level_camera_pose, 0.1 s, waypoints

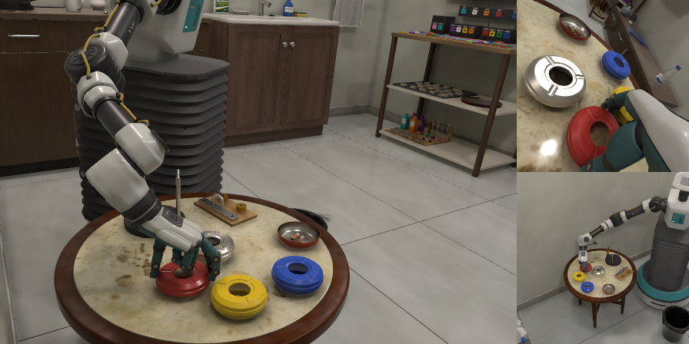R -108 494 698, 3 100 0, 100 -3 5, 90, tips 15 -5 125, 24 100 125, 6 100 125, -10 43 56, -22 42 51. Base. Camera 1030, 2 38 93, 100 -6 0
R473624425503600500600497505090t500500500i500500500m500500500r500500500l500500500 B500500500

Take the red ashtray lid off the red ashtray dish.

R473627424503600500600497505076t501523502i500487502m501490500
